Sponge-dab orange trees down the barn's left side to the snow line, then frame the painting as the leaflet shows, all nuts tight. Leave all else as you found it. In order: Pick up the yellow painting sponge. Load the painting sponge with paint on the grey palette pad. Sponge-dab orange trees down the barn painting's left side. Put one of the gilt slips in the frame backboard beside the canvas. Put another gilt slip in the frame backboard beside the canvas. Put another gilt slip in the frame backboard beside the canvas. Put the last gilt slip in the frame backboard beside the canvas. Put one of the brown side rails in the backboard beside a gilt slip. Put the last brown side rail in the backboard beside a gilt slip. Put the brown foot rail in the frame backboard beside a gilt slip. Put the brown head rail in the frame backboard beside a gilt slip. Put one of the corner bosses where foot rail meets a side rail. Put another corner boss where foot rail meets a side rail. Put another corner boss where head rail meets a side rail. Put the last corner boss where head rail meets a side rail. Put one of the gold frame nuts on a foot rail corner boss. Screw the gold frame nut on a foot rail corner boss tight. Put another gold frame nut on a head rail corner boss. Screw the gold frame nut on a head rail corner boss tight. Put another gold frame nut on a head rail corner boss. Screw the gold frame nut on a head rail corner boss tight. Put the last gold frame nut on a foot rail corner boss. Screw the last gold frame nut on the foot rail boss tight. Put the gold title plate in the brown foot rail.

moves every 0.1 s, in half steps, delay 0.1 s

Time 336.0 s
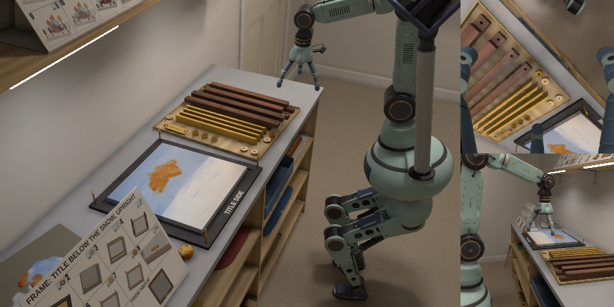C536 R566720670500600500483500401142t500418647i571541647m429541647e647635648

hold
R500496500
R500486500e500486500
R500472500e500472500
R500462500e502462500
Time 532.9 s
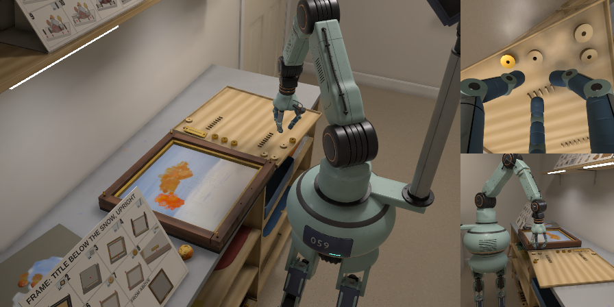C536 R551753644500600501400500497034t500474646i522513647m479513647e561624588

hold
hold
hold
R502522499500490500500
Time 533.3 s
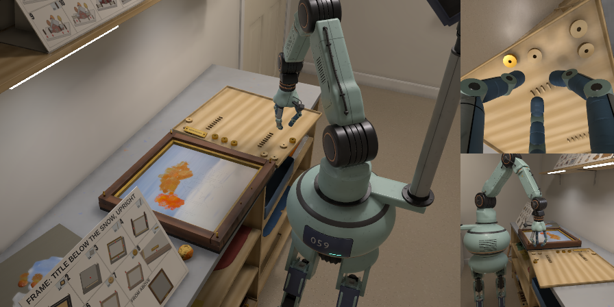C536 R551751644500600500400500501034t500474646i522513647m479513647e561623587

R504546498500480500500
R506570499502470499500
R508582498502464499500
R508574498500474500500
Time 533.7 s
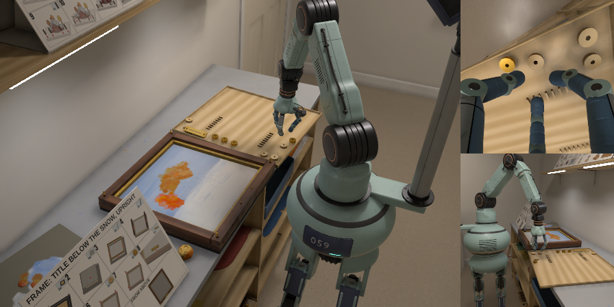C536 R552760643500600500401500487034t500474646i522513647m478513647e560628592

R504558500500488500500
R502542499502496499500
R499526498
R500512500
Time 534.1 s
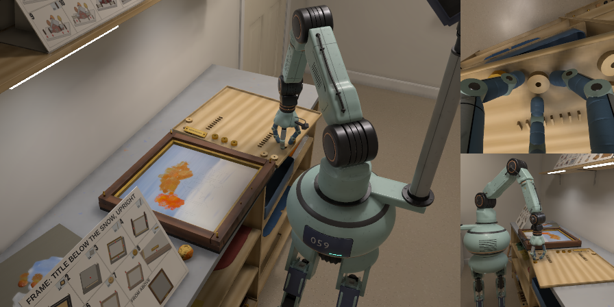C536 R553773643500600500403500474034t500474646i522513647m478513647e559636599

R500508500500500500500
hold
Rm499501500
R500504500t500498501i502502501m497502501
R500478500
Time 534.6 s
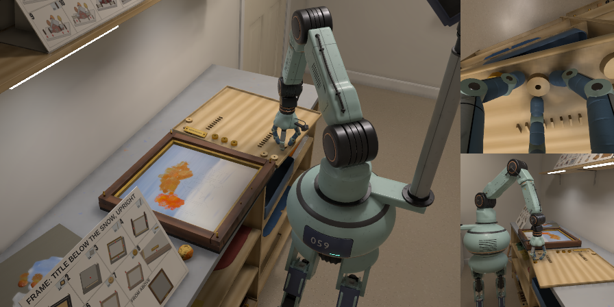C536 R553774643500600500403500474034t500475646i522512646m479512646e559637599

R500444500500498500500t500497501m497502501
R499404498500492500500t500499500m499501500
R500386496500484500500
R502418495497470499500
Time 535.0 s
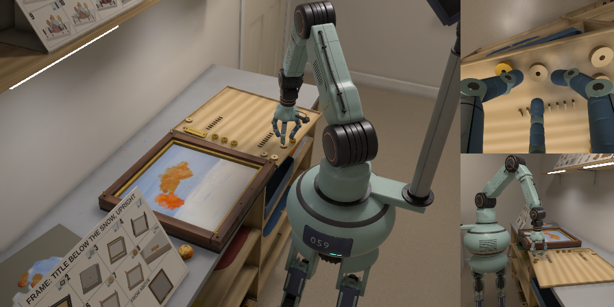C536 R553763643500600500404500472039t500472647i524514647m476514647e560629593

R500464496497462499500
R499490498499474498500
hold
hold
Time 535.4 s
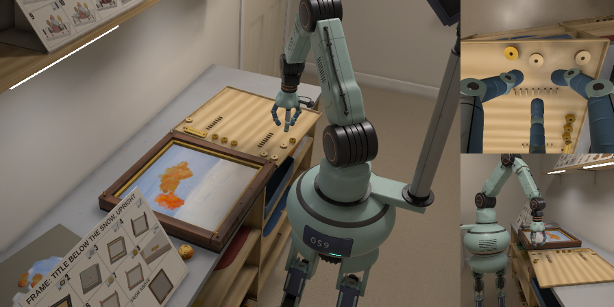C536 R553751642501600500413500452039t500472647i524514647m476514647e562622587

hold
R500516500500514500500t500502499i498499499m502499499
R499536503500532500500t500505499i494496498m506496498
R499558503501552502500t500501500i499499500m501499500
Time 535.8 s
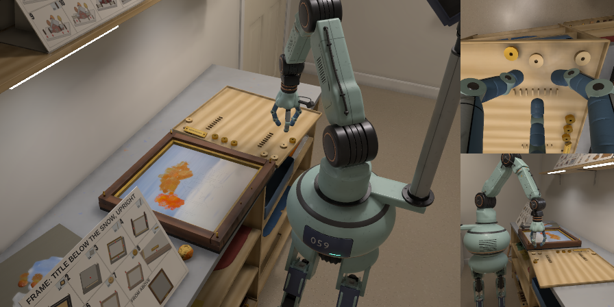C536 R553752642501600500411501455038t500473647i523514647m476514647e562623587

R500574504501564502500t500504499i494497498m506497498
R499574503500552500500t500499501i501501501m499501501
R501568502500532500500i502501501
R500550500501514502500t500498500
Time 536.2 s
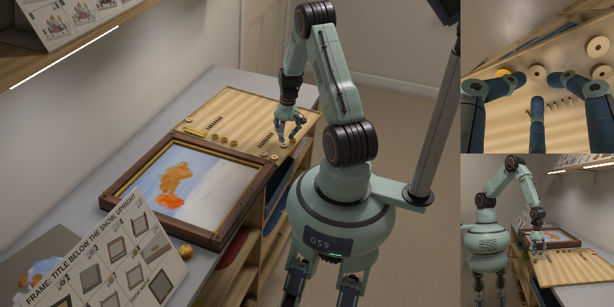C536 R553767643501600499400500494029t500477646i519511646m481511646e560632595

R500530500
R500514500
hold
hold
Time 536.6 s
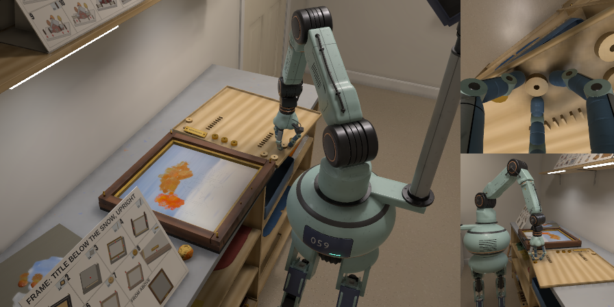C536 R553774643500600500400500500034t500475646i522512646m479512646e559637599

R502482499
R500456500
R500420500500498500500
R499400498500492500500
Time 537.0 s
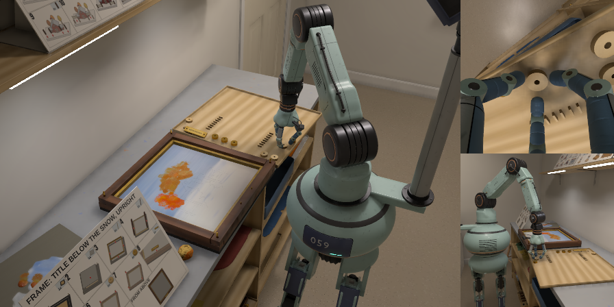C536 R553770643500600500400500500034t500475646i522513647m478513647e560633597

R499416498499466498500
R498444501499438498500
R497472504500424500500
R499492503500422500500
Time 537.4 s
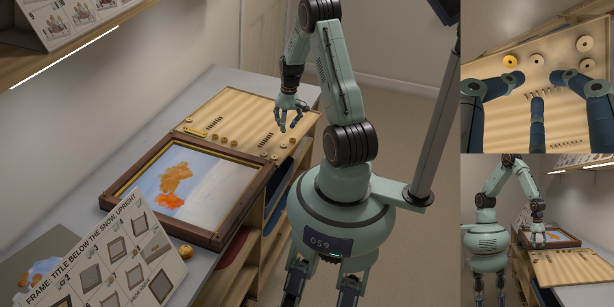C536 R553752642500600500403500474034t500475646i522513647m478513647e562623587

R499500503499422498500
R498502501499426498500
R500500500500442500500
R500500500500460500500
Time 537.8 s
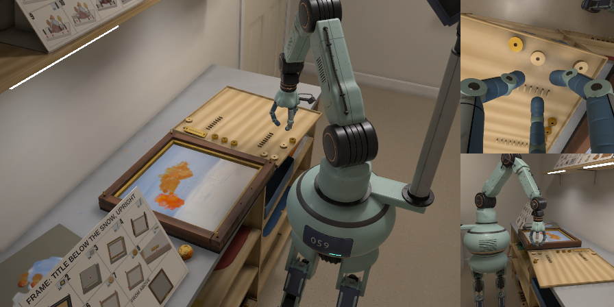C536 R552751643500600500434500425034t500475646i522513647m478513647e562623587

R500500500500480500500
hold
hold
R500520500500500500500
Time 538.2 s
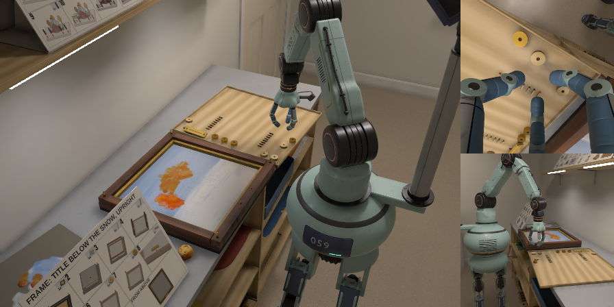C536 R552751643500600500449500414034t500475646i522513647m478513647e562623587

R499544498
R499568498500498500500
R499582498
R499576498
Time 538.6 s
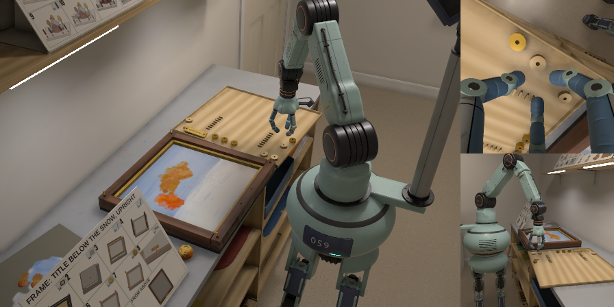C536 R552760643500600499450500414034t500475646i522513647m478513647e560628592

R500556500
R502538499
R502526499
R500512500
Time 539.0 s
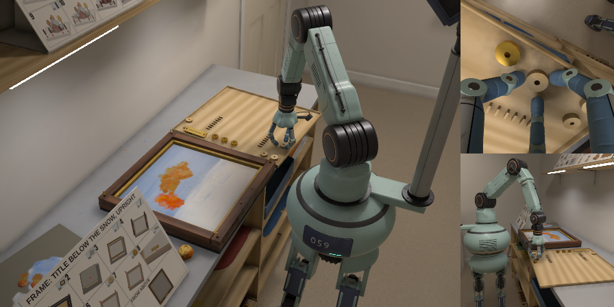C536 R552774642500600499450500413034t500475646i522513647m478513647e558637599

hold
hold
R500502500t500504500i496498500m504498500
R500500500
Rt500504501i495498500m504497500
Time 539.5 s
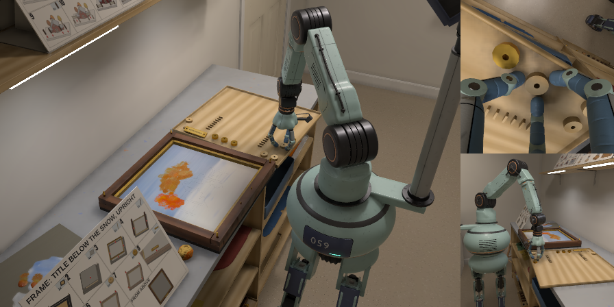C536 R552774642500600500450500413033t500476646i522512647m479512647e559637599

R500500500t500504500i496498500m504498500
Rt500501499i498499499m502499499
Rt500503498i494497497m506496497
Rt500506497i490494495m510494495
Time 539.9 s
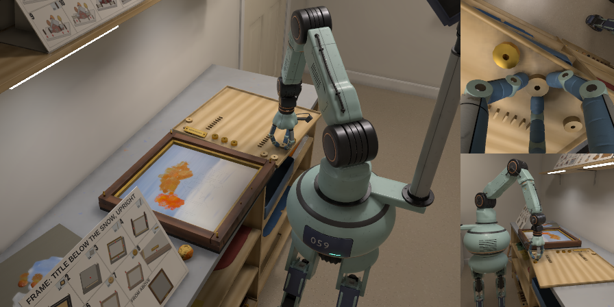C536 R552774642500600500450500413025t500479646i518510647m482510647e558637599

Rt500508497i490494495m511494495
Ri491495496m510495495
Rt500507497
R500496500
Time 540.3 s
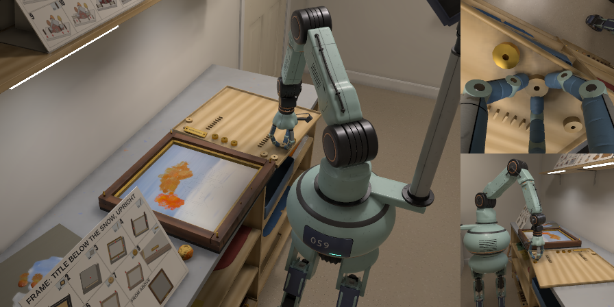C536 R552774642500600500450500413023t500480646i517509646m483510646e558637599

R500476500
R499452498
R497424495
R495406482500498500500
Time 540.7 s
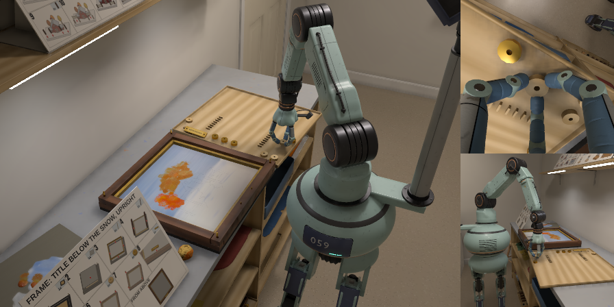C536 R552768642500600500450500413023t500480646i517509646m483510646e559633596

R482418451500496500500
R468444417498494501500
R459470397497494499500
R457490389497494499500
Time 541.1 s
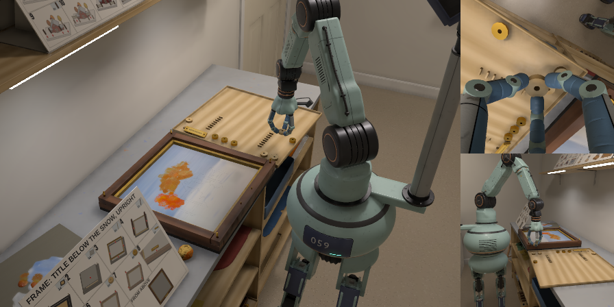C536 R548752632500600500452500412023t500480646i517509646m483510646e559619581

R459498392498494501500
R462500398498492501500
R469500419
R478500444
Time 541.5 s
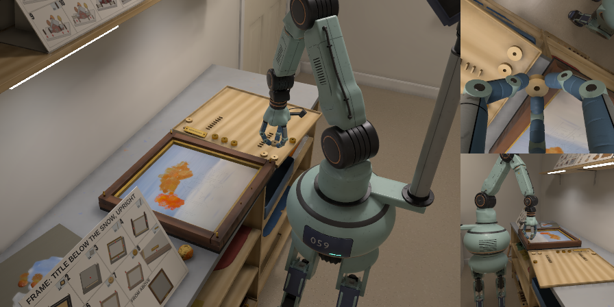C536 R540750608500600500457500410023t500480646i517509646m483510646e553612567

R489500472498498501500
hold
hold
hold
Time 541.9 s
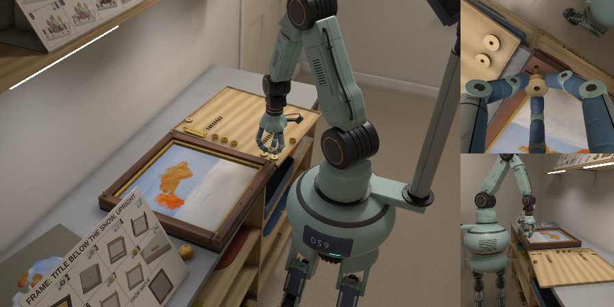C536 R537750600500600500458500409023t500480646i517509646m483510646e551611563

R500516500498500501500
R501532502499500503500i490496496m509494496
R501532502
R500524500
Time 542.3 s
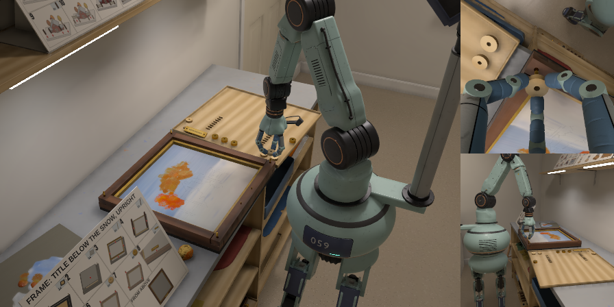C536 R537753601499600499458499409023t500480646i517509646m483510646e550612566

R500514500
hold
Rm510494495
hold
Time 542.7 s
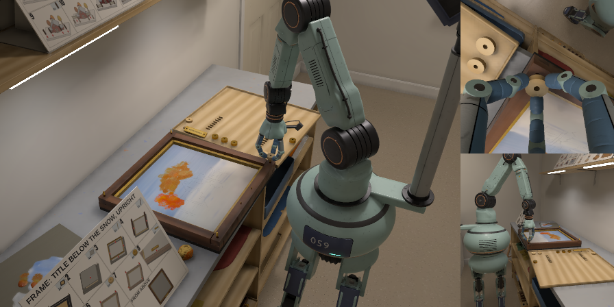C536 R537757601499600499458499409023t500480646i516510646m483509646e549615569

hold
R499502498
R499504498
R500508500
R500510500
R500512500
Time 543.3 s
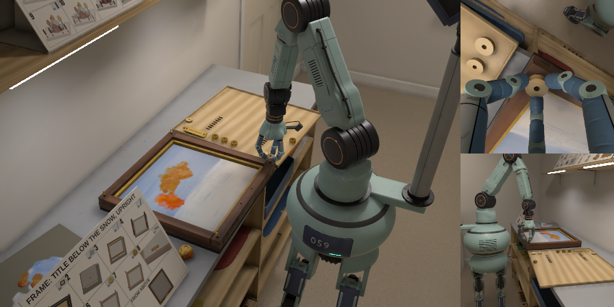C536 R537758601499600499458499409023t500480646i516510646m483509646e548615569

R500512500
R500512500
R500510500
R500510500
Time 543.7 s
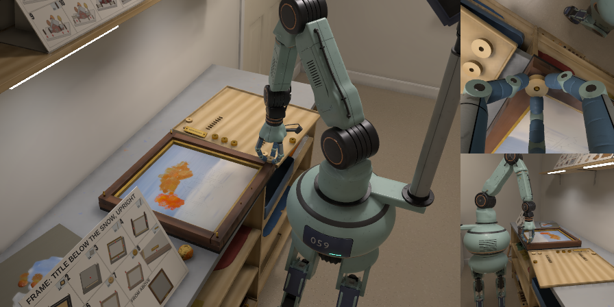C536 R537760601499600499458499409023t500480646i516510646m483509646e547617571

R500512500t500506498i491495496m511495495
R500510500
hold
R500500500
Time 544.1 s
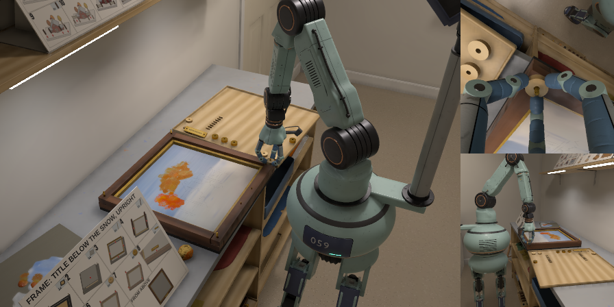C536 R537762601499600499458499409023t500480646i516509646m483509646e546618573

hold
hold
hold
hold
